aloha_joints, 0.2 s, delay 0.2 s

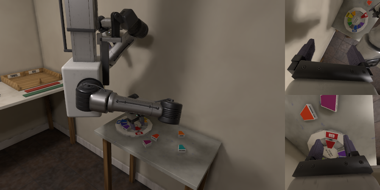R joints 86 15 -111 136 -120 86 5, 296 -25 876, 23 -1 -97, -84 -50 -20, 59. L joints 134 -14 43 137 40 111 -164, 130 374 1297, 50 -4 -87, -39 -90 -18, 94. Torso joints 466. Base. Camera 181 -1030 1534, 12 91 -41, 99 -11 5
[2.340, -0.240, 0.757, 2.385, 0.690, 1.944, -2.865, 1.00, 1.494, 0.257, -1.943, 2.369, -2.100, 1.497, 0.092, 0.62, 0.466, 0.000, 0.000, 0.000]

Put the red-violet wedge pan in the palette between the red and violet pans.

[2.339, -0.240, 0.757, 2.386, 0.691, 1.943, -2.865, 1.00, 1.517, 0.385, -1.992, 2.236, -1.937, 1.543, 0.013, 0.63, 0.466, 0.000, 0.000, 0.000]
